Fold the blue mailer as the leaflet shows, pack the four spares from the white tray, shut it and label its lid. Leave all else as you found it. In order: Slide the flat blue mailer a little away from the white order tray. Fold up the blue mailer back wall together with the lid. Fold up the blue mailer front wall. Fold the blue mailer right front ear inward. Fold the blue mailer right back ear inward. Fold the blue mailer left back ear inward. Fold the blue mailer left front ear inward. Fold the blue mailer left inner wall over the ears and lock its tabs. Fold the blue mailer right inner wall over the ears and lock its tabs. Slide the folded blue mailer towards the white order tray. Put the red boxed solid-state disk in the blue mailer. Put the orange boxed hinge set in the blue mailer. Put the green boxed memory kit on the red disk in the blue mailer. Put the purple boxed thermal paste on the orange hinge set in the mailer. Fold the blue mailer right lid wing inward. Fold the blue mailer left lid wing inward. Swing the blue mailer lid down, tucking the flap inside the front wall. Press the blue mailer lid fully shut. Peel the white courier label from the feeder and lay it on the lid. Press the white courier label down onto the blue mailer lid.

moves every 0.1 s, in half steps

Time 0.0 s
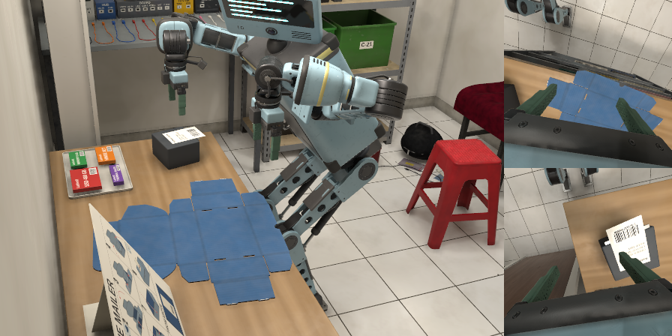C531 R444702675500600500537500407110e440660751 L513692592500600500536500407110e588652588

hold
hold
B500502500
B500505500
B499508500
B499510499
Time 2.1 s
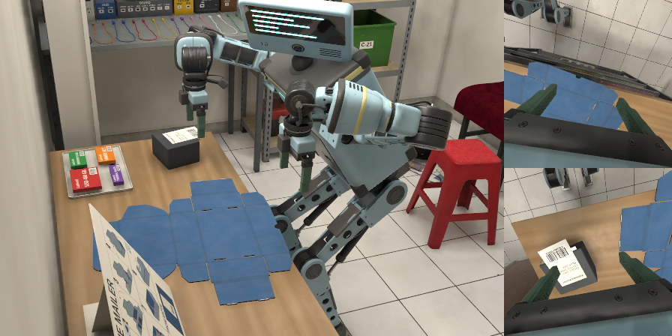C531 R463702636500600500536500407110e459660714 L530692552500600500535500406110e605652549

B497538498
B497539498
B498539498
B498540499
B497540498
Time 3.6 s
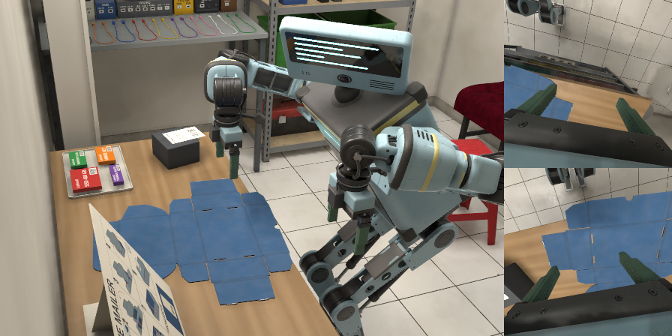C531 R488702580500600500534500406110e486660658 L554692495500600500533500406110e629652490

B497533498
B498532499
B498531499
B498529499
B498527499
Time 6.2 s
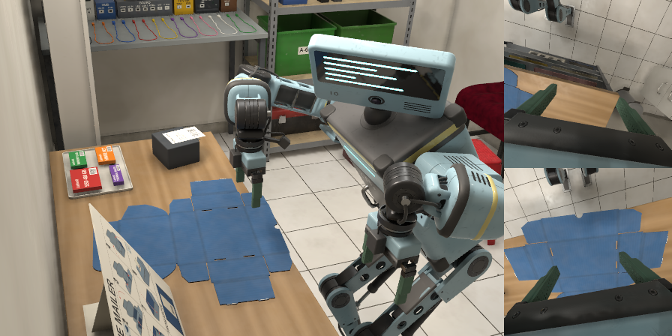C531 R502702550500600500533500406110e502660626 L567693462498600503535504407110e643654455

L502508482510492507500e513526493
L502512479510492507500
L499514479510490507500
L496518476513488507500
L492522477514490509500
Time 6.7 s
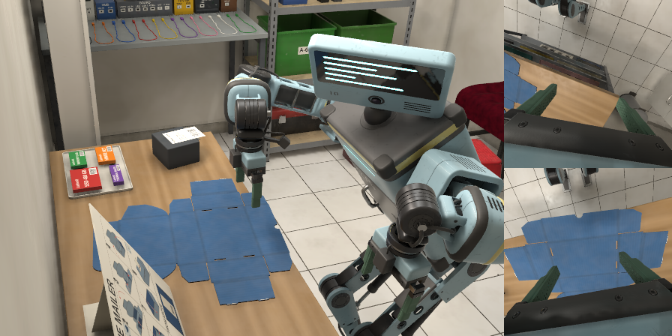C531 R502702550500600500533500406110e502660626 L567696456490599514543517411110e646664453

L489526480515490510500
L485530481517492509500e493562484
L478532486518492507500e485560484
L469534491518494507500e476558484
L462534495517498506500
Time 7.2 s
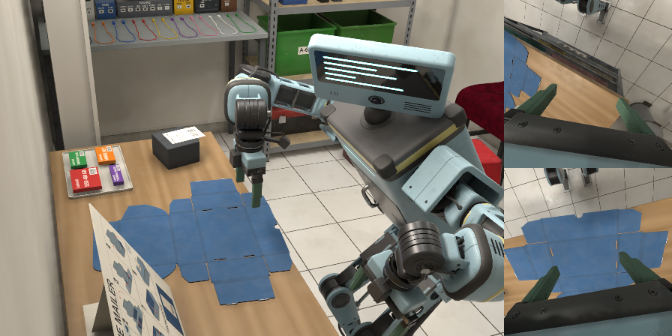C531 R502702549500600500533500406110e502660626 L562704452481594527547533418110e643680449

L455534502515500504500e456560484
L448534509517502503500e448552487
L439528515514504503500e439542489
L432522522510506502500e431536492
L429518530508508500500e425526495
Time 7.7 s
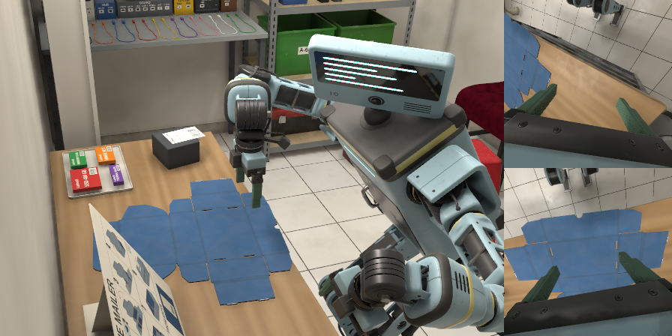C531 R502702549500600500533500406110e502660626 L545712455479589542543546423110e627694445

L426512536506510500500e421516499
L424504540501510499500e419510503
L426498541497510497500e416496506
L427492543494512497500e415488510
L429486544492512497500e418474513
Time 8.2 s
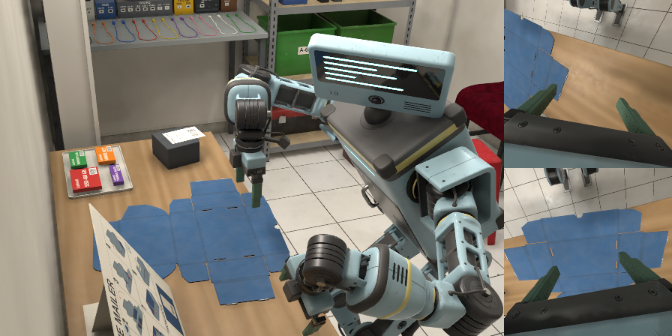C531 R502702549500600500533500406110e502660626 L525712466486589543536545418110e605695446

L433482546489512497500e422468517
L439476543484510498500e428462520
L444474540482510498500e433456523
L450476535480510497500e439452526
L454476530477508497500e442450529
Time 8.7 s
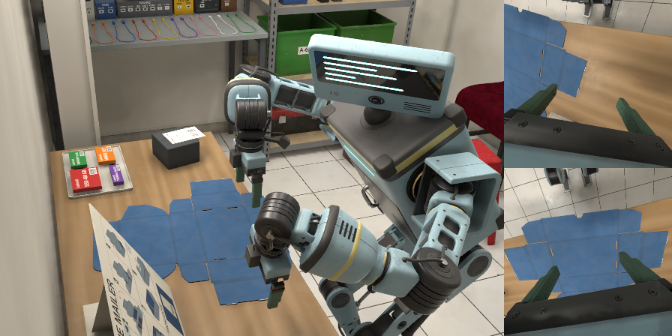C531 R502702550500600500533500406110e502660626 L509706477493595529529530409110e585684452

L460480525477506497500e452450528
L466486519477506497500e459456529
L472488511477506497500e470460526
L477492505480506497500e473466524
L482494501483506497500e478472521
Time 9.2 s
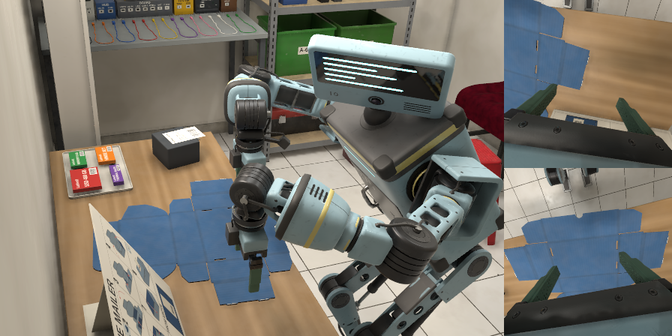C531 R502703550500600500533500406110e502660626 L501703480498599512524512404110e574672460

L484496498484504498500e486474517
L489500497487502498500e488478514
L490496498490502498500
L494498497493502498500
L497498497
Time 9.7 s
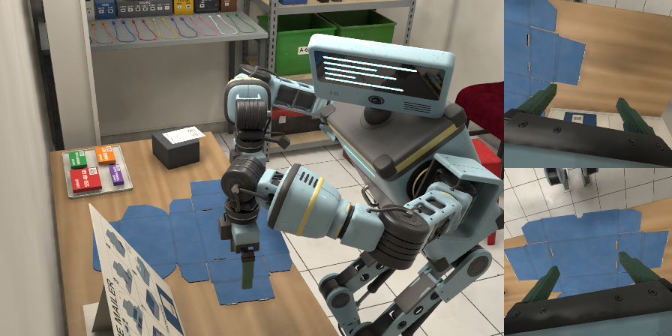C531 R502702550500600500533500406110e502660626 L498702480500600501522501402110e571667463

L499500499
hold
hold
L499500501499500499500
R499500501500500500460 L500500503499500499460
R484510521500502500460 L495510521500500500460
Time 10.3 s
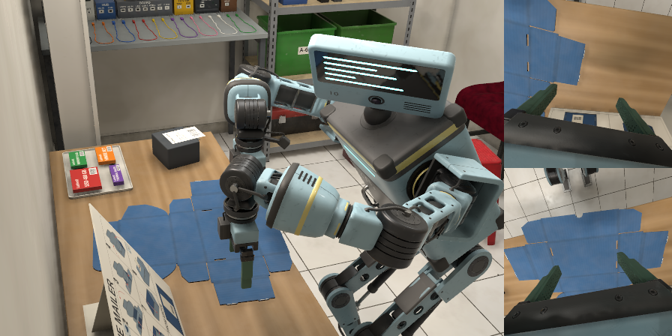C531 R501702550500600500533500406096e502660626 L498703480500600500522500402102e570667464

R467524546500504500460 L489524544500500500460
R447538574500506500460 L485540570500500500460e479508515
R432546594500508500460 L480548589500500500460e470508524
R429548602500510500460 L479552596500500500460
R429550602500510500460 L479552599500500500460
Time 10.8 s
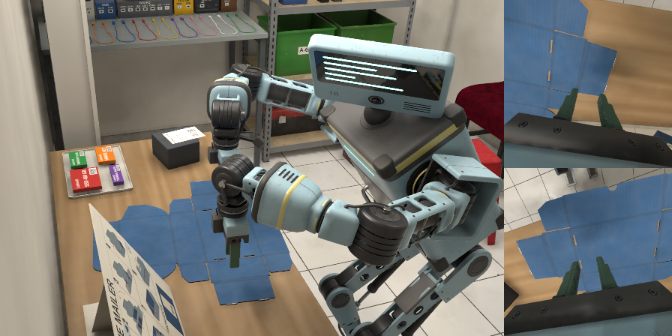C531 R485714573500600500526500403024e497667646 L493714502501600500522500402030e563670469

R435554594500508500468 L480556586499500501463
R442558581500508500500e502528571 L485562570
R462560553 L491562542
R481558524 L498554518
R494540506 L500534503
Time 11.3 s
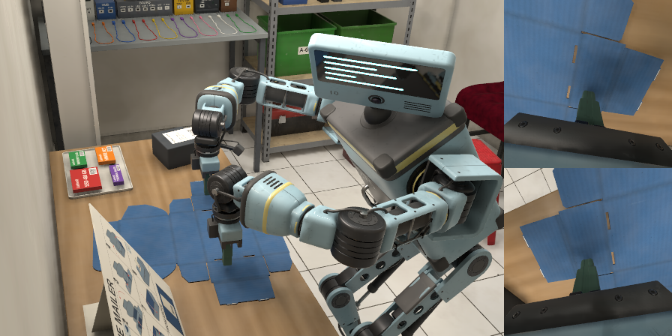C531 R474729588500600500522500402000e496676662 L490730515500600499522499402000e555677475

R500514500 L500512500
hold
hold
R500500500
R500514500 L500514500
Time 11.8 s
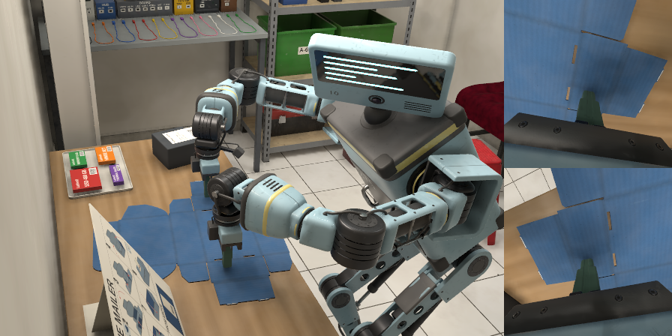C531 R474730588500600500522500402000e496677662 L490730515500600499522499402000e555678475

R500532500 L500532500
R500530500 L499532499
R499518499 L499522499
L499520499
R500512500 L499514499
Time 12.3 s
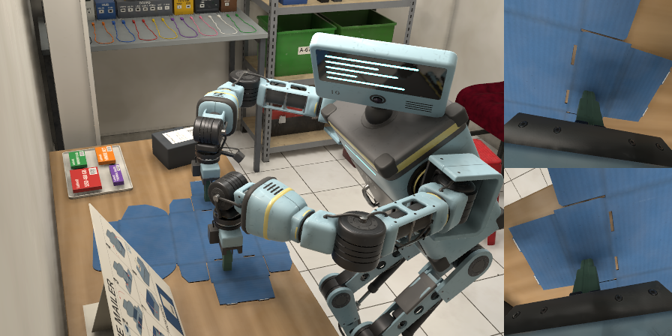C531 R474733588499600500522500402000e496679662 L490733515500600499522499402000e555680475

R500510500 L499512499
L500510500
R500508503 L506508503
R504508507500496500500 L514508509500496500500
R510506516500492500500 L529508519501492499500
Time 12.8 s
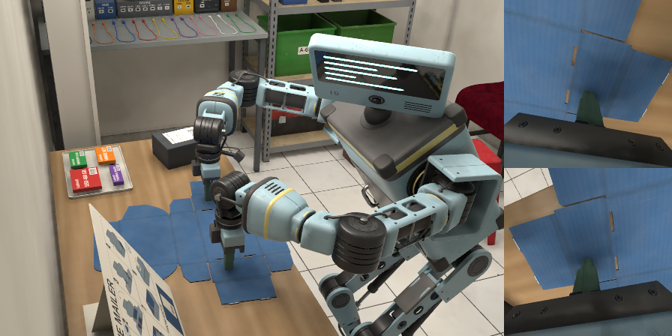C531 R475733588499600499524499403000e496679663 L492733516499600499524500403000e556680474

R514506523501488499500 L542508529501490499500
R514506526501488499500 L549508533500488497500
R514506526501488499500 L549508533499488499500
R512508521501490499500 L541508527500490497500
R510508516501492499500 L531506520500494497500
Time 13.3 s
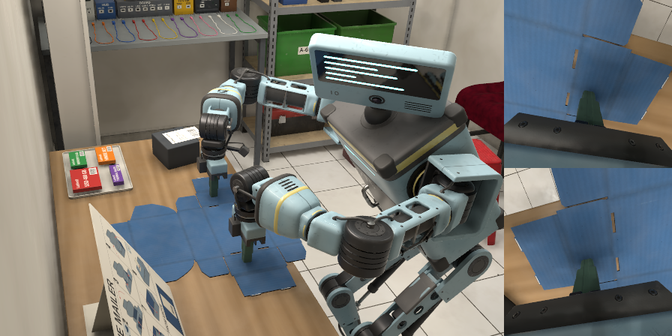C531 R478733594500600500534500406000e497679669 L503733523500600499534499406000e559680471

R506508509 L518506513501496499500
hold
hold
hold
R507484502 L501490501
R517466497 L501472501503498497500
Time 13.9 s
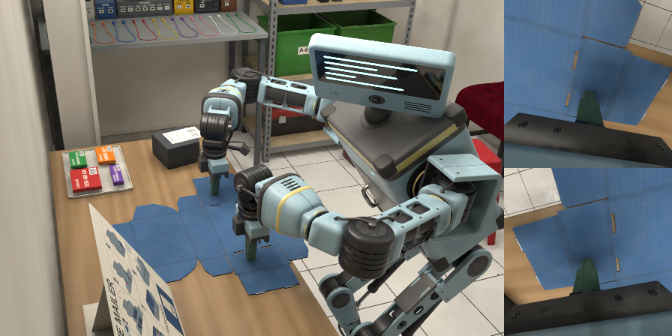C531 R479732594500600500535500406000e498679669 L505732524500600500535500406000e559680471

R543466481 L499450501513486493500
R573484469 L497440497528472486500
R585496464 L490442487538462482500
R588500465 L482450479544456479500
R588500465e493486465 L469468468548452478500e516516482
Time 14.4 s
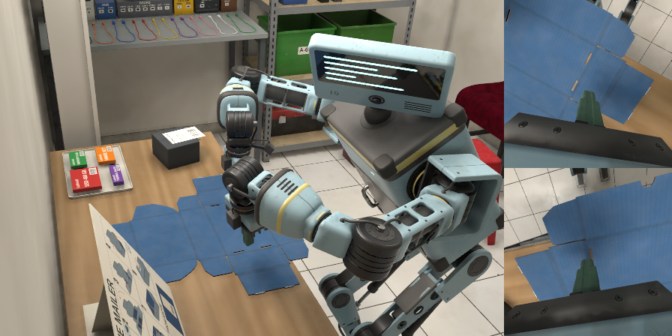C531 R497728587500600500535500406000e497676664 L502718522509596528559517421000e562679468

R587500466 L461484457548452478500
R588502465 L458494454547454479500
R585504464500502500500 L457496453547454479500
R577516470 L458498454546452478500
R563532475 L458498454546452478500
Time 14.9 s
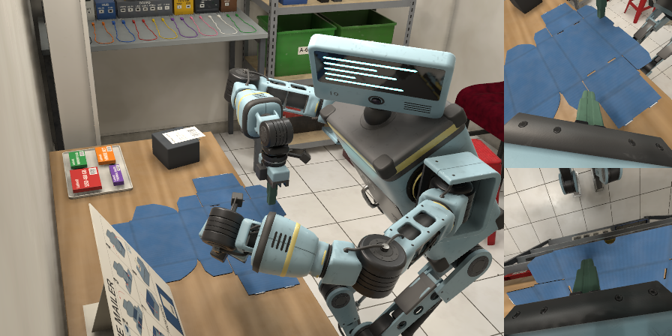C531 R520729578499600500534501406000e495674651 L491715510504571570590527467000e564688465

R531544483 L455498457547454479500
R504546493e497520489 L452500460547454479500
R492538497e499514499 L448506470547452479500
R493530498 L441510482544452479500
R496518499 L439514498540458481500e493554515
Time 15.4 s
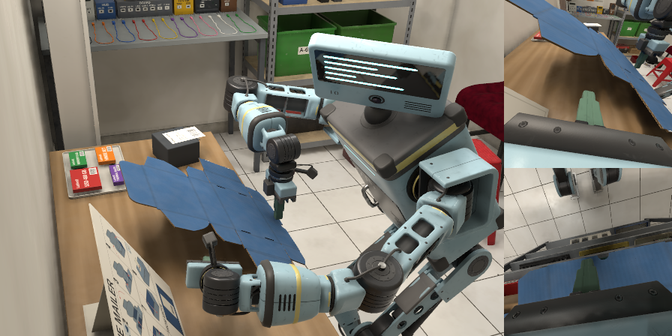C531 R524739576500600500534500406000e495678647 L477715500478536591598511519000e564698466

L442520515534466484500e490558521
L450514540520478492500e487540521
R499498501 L459502567507492499500e481516524
L463500580
L465502576
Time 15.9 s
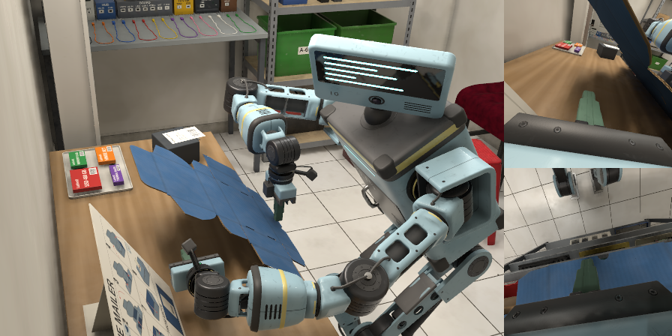C531 R524740576500600500534500406000e494679647 L464717512466523591593499536000e559707473

L472502560
L482500542
L491500520
L497500506
hold
hold
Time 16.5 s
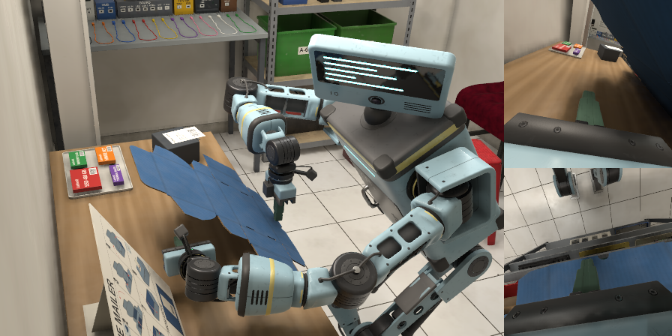C531 R524740576500600500534500406000e494679647 L460717522465523591593499536000e556707477

R499478499500500503500
R497454497497500508540
R492440491490500527540
R480436483485500545540
R461452465482500553540e513442473
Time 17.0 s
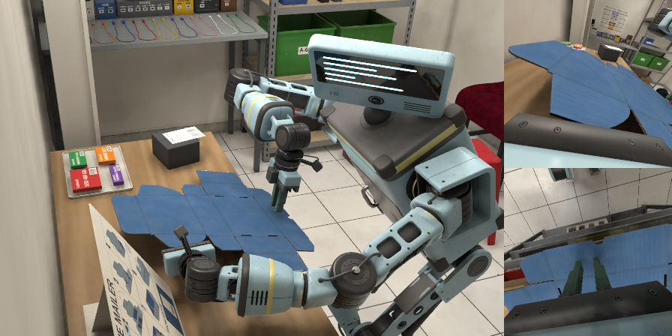C531 R521728574481598493534500406027e496669646 L460717522466523591593499536000e556708477

R443474450482500553540
R434486444482498553538
R436492445482498551500
R445510455484500544500
R458530465488500534500
